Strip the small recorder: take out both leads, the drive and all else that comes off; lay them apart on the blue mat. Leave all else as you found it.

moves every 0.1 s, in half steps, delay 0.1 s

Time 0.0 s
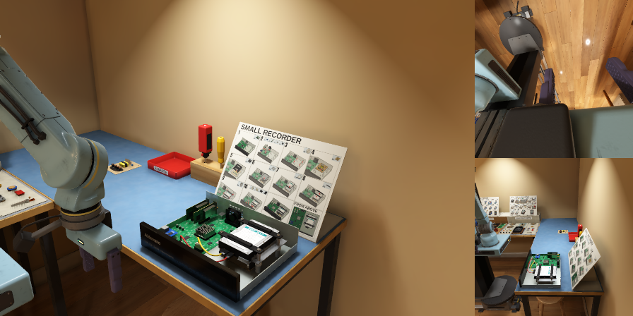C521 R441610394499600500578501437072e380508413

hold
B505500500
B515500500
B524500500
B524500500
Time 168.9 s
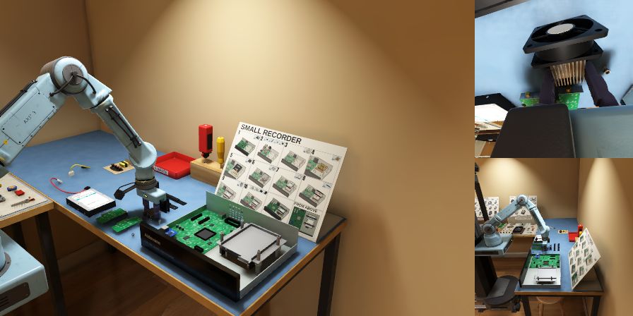C521 R429663537500600500578500437041e387546513

hold
hold
hold
hold
R499482501
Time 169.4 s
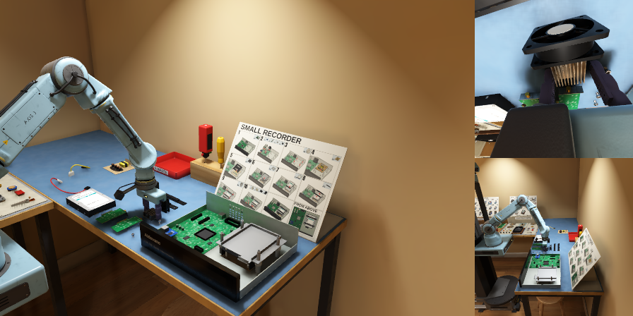C521 R429664537500600500578500437050e387547513

R499462499500500500478
R507442485
R520430466
R532432444
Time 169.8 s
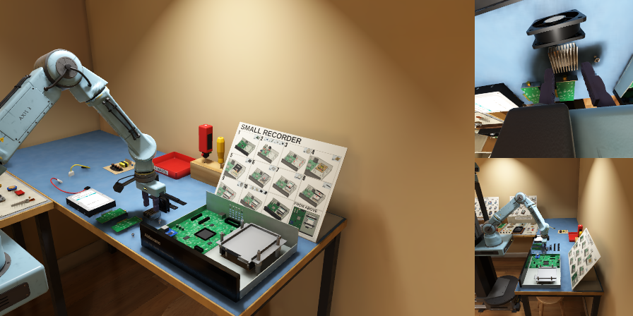C521 R431652534500600500578500437027e385538508

R539444428
R546458419
R548468417e526472455
R549476416
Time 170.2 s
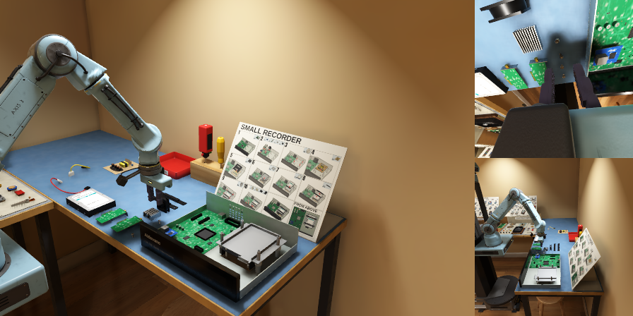C521 R439643519500600500578500437028e388531499

R545486420
R532502441
R520516466
R509514486
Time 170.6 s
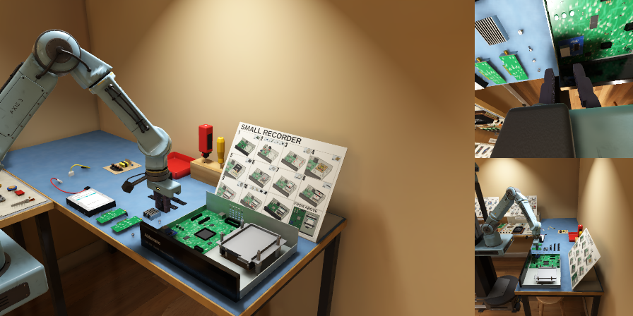C521 R447642504500600500578500437028e396529490

hold
hold
hold
hold
hold
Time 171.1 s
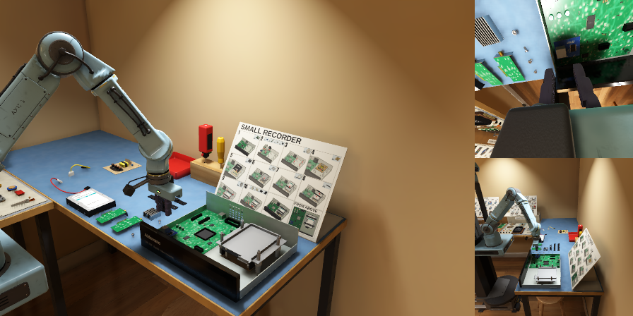C521 R448642504500600500578500437028e397529490

hold
R500522500
R501544499
R501554499
R500550497
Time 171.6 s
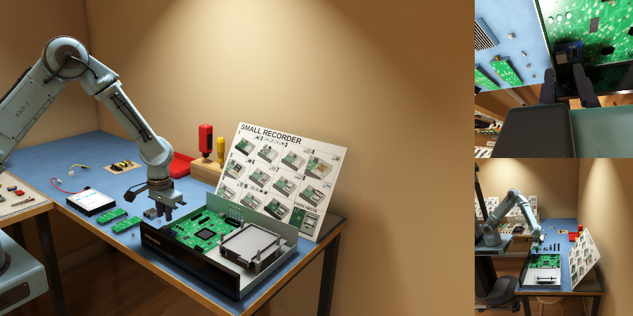C521 R448650504500600500578500437028e401533492

R501542496
R504532496
R504516499
R503504500
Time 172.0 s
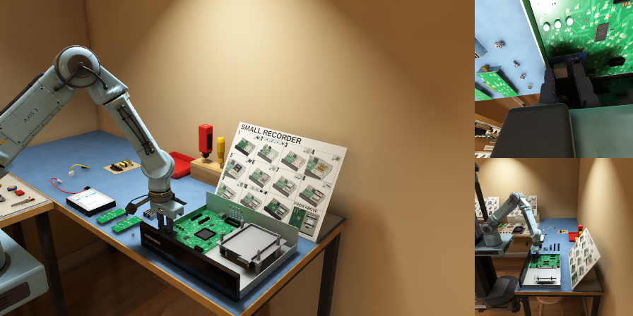C521 R449657503500600500578500437028e405537493

R501500499
R501500499499502499472
hold
R500500500500500500500
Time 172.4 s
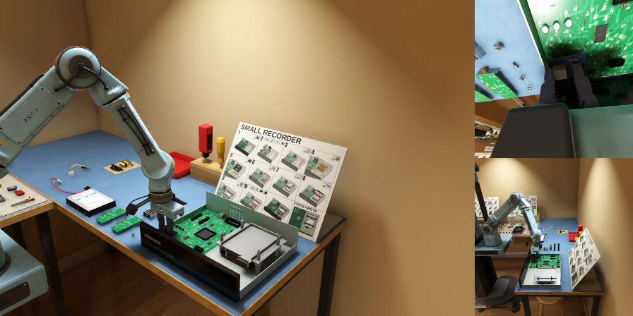C521 R449657503500600500577499436018e405538493

hold
hold
hold
hold
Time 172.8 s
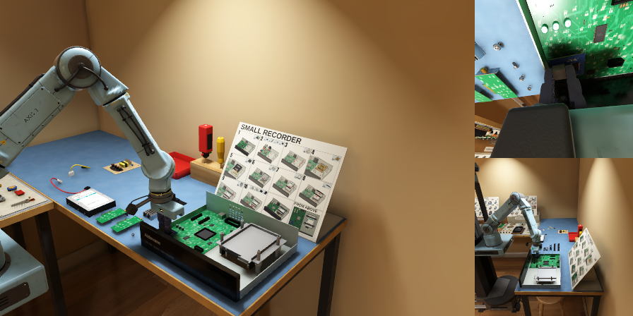C521 R449657503500600500577500437017e405537493

hold
R499492499
R499482501
R493466507
R487462518
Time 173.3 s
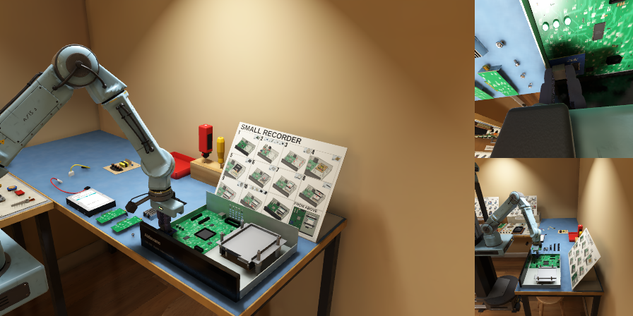C521 R448653503500600500577500437016e402535493

R468468542
R452476566e443490533
R441490580e440500544
R440500581e444508543
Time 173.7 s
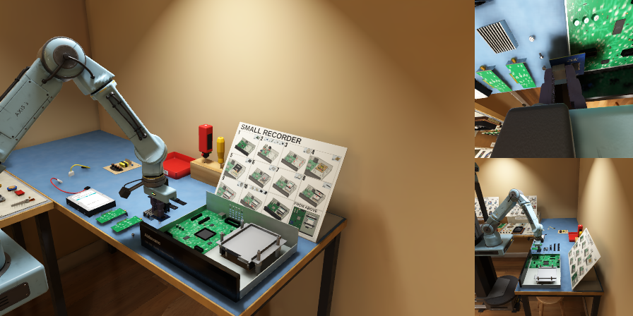C521 R441648514500600500577500437016e395533496

R438506583
R438508585
R440512584
R440516581
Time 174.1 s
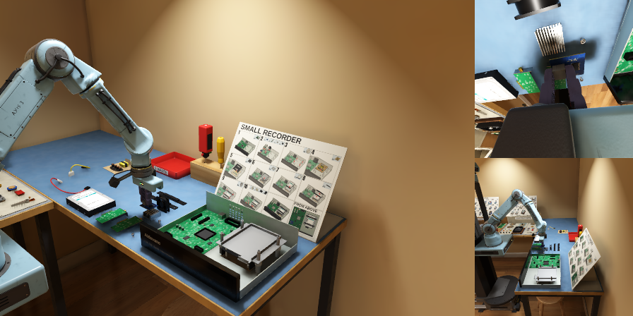C521 R428649532500600500577499437016e383535505

R442524578
R445530576
R458538557
R473540535
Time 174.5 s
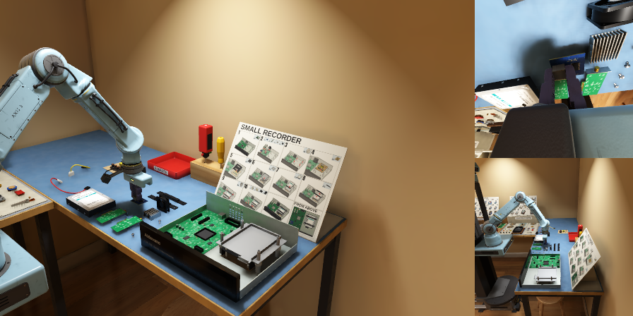C521 R416655548500600499577499437016e374541514

R488536517
R497526506
R501514499
hold
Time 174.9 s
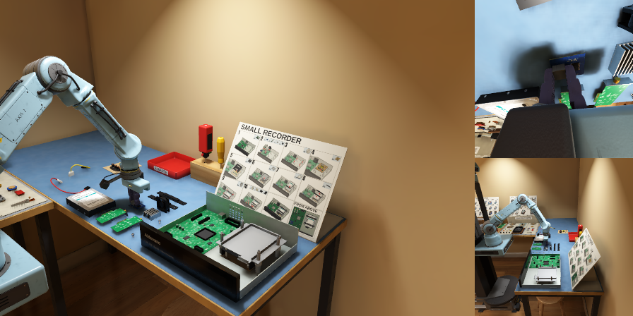C521 R413662551500600500577500437016e373547519

R500502500
hold
R500502500500500500510
R500502500501500501509
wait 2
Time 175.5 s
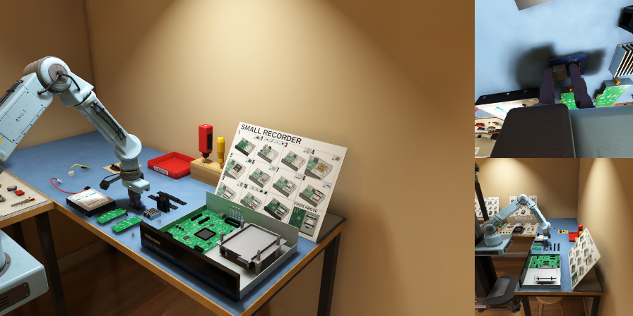C521 R413662551500600500577500437026e373547519

hold
hold
hold
R501482499
R509464494500500500490e487480490
